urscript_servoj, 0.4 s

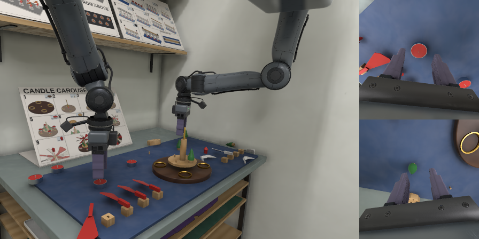R joints -1 -2 -15 86 19 -84 -29, 413 -153 953, 2 1 -100, -44 90 0, 42. L joints 56 44 -111 86 -43 -21 -4, 362 283 914, 0 0 -100, 75 -66 0, 55. Torso joints 716. Base. Camera -207 644 1203, 61 -77 -19, -77 -63 7
servoj([-0.0215, -0.0338, -0.2685, 1.5088, 0.3308, -1.4740, -0.5143]) # right
rq_move(141) # right
servoj([0.9724, 0.7607, -1.9303, 1.4946, -0.7469, -0.3644, -0.0625]) # left
rq_move(106) # left
set_torso([0.716])
set_base([0.000, 0.000, 0.0000])

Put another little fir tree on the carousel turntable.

servoj([0.0373, -0.0493, -0.2144, 1.3818, 0.2894, -1.4184, -0.5399]) # right
servoj([0.9724, 0.7604, -1.9301, 1.4940, -0.7471, -0.3632, -0.0627]) # left
